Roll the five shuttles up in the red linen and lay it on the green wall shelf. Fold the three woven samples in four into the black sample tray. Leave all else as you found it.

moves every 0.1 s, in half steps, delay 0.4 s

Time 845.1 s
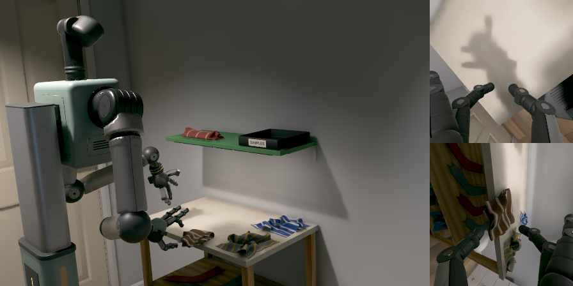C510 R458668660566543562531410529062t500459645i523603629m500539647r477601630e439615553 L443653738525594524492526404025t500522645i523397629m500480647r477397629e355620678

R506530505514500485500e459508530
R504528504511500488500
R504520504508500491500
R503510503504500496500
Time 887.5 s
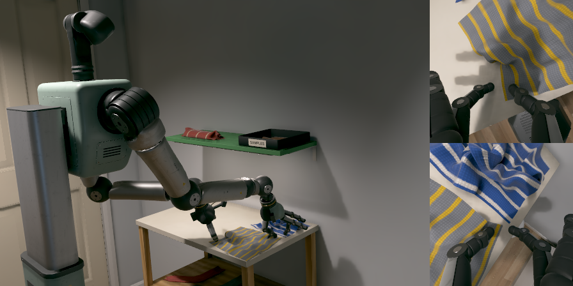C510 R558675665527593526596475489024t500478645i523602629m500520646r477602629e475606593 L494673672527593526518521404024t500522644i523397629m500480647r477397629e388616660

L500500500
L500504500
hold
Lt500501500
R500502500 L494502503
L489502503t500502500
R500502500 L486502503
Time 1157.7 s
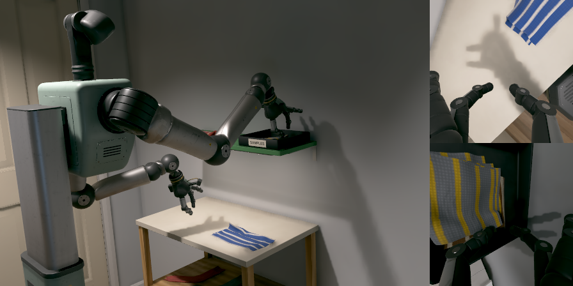C510 R572576689540584537561446558028t500476645i523602629m500522646r477602629e501574608 L470654706529592527477535409028t500523645i523398629m500478646r477397629e372619653

R497474486504500496500
R493472490504500496500
R488472492504500496500
R486476495503500497500 L499498499
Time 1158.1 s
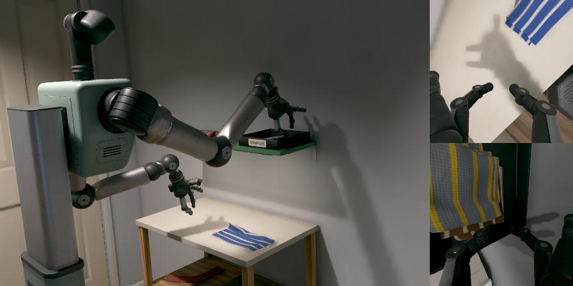C510 R574574685541583538560444557028t500476645i523602629m500522646r477602629e502576607 L470654706529592527477535409028t500523645i523398629m500478646r477397629e372619653

R484476496503500497500
R483476498504500496500
R480478498504500496500
R479480499504500496500
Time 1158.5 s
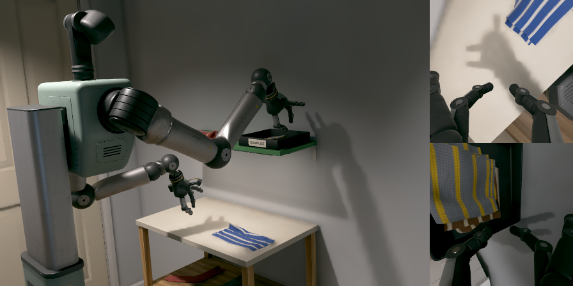C510 R572568684544580540559441555028t500476645i523602629m500522646r477602629e501576607 L470654706529592527477535409028t500523645i523398629m500478646r477397629e372619653

R480484501
R486488501501500499500
R489490500
hold
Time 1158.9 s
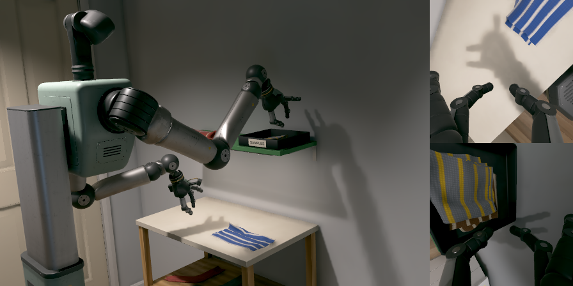C510 R568564684546578543557437553028t500476645i523602629m500522646r477602629e500578607 L470654706529592527477535409028t500523645i523398629m500478646r477397629e372619653

hold
hold
R485494486503500497500t500495500m500504500
R471488476504500496500t500492500m500508500
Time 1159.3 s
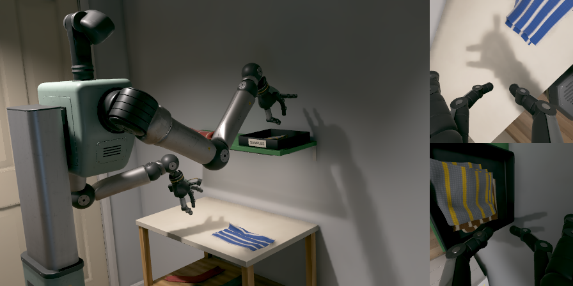C510 R566562685547577543556436553028t500476645i523602629m500522646r477602629e500578607 L470654706529592527477535409028t500523645i523398629m500478646r477397629e372619653

R458486466505500494500
R446486458507498493500
R437490453508498491500
R433496451508500491500e469548477
R429504450507500493500e468548470
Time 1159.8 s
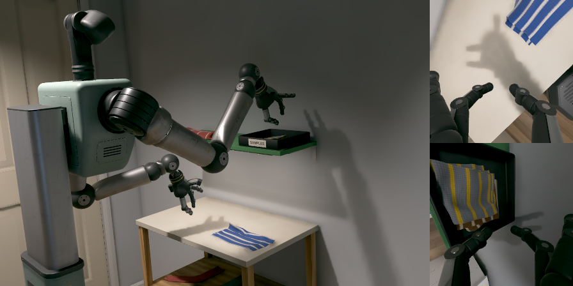C510 R562561681549575545555434551038t500472645i523602629m500527646r477602629e498583605 L470654706529592527477535409028t500523645i523398629m500478646r477397629e372619653

R426510450505500494500e470548464
R426520453505500494500
R431530457507500496500
R442540465
